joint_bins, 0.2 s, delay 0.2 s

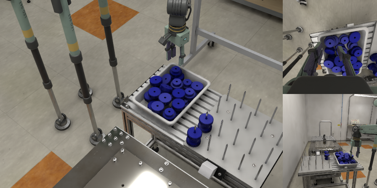R joints -61 94 93 141 90 84 37, 535 -50 122, 1 -1 -100, 90 -44 2, 45. Torso joints 540. Base. Camera 834 -974 1016, -30 59 -75, 91 40 -4

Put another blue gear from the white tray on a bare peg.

128 127 131 128 131 127 128 96 128 128 128 128
